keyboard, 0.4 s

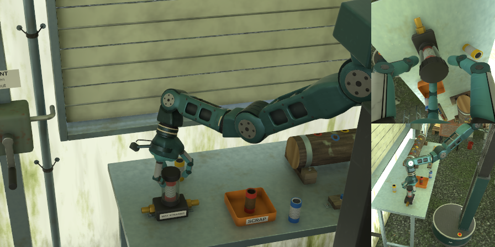R -18 1103 1471, 11 98 18, 51 -21 83, 65, tips 0 -41 152, 36 21 153, -36 21 153. Base. Camera 1254, 1 53 85, 100 -2 0

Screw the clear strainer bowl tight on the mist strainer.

> d1 r1 q48
